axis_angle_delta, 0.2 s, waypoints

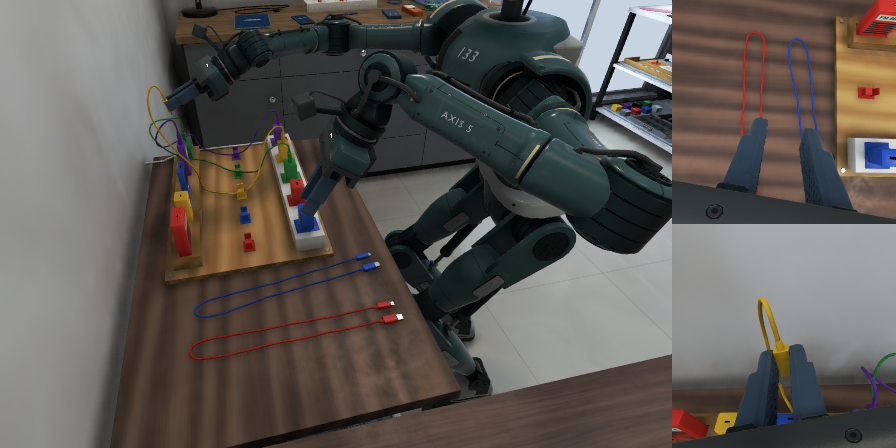R 715 -17 243, 86 30 -42, 33 -94 0, 11. L 434 353 237, 51 1 -86, 0 -100 -1, 28. Base. Camera 436 890 614, -6 -78 -62, -100 8 0

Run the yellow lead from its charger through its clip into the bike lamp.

right position: -0.7 1.9 -1.3; rotation: 0.18 -0.70 -0.69 2.2; gripper: 0.0
left position: 0.0 0.0 0.0
base: 0.0 0.0 0.0
